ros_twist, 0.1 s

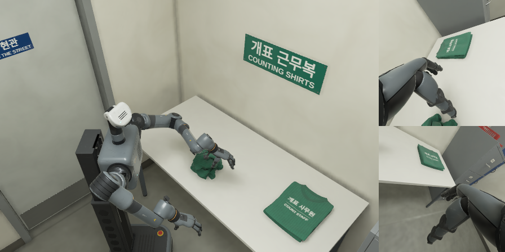R 403 -308 238, 0 0 -100, 100 0 0, 96, tips 17 -13 122, 29 106 123, 6 107 125, -18 107 121. L 600 86 263, 0 0 -100, -100 0 0, 96, tips 17 13 122, 29 -106 123, 6 -107 125, -18 -107 121. Base. Camera 487 -1166 1668, -4 75 -65, 100 3 -4

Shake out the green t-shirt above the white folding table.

right_twist: {linear: {x: 0.003, y: 0.002, z: 0.001}, angular: {x: 0.00, y: 0.00, z: 0.00}}
right_gripper: {position: 0.096}
right_thumb: {thumb_x: 0.000, thumb_y: 0.000, thumb_z: 0.000}
right_index: {index_x: 0.000, index_y: 0.000, index_z: 0.000}
right_middle: {middle_x: 0.000, middle_y: 0.000, middle_z: 0.000}
right_ring: {ring_x: 0.000, ring_y: 0.000, ring_z: 0.000}
left_twist: {linear: {x: -0.002, y: 0.006, z: 0.000}, angular: {x: 0.00, y: 0.00, z: 0.00}}
left_gripper: {position: 0.096}
left_thumb: {thumb_x: 0.000, thumb_y: 0.000, thumb_z: 0.000}
left_index: {index_x: 0.000, index_y: 0.000, index_z: 0.000}
left_middle: {middle_x: 0.000, middle_y: 0.000, middle_z: 0.000}
left_ring: {ring_x: 0.000, ring_y: 0.000, ring_z: 0.000}
cmd_vel: {linear: {x: 0.027, y: 0.001}, angular: {z: 0.64}}
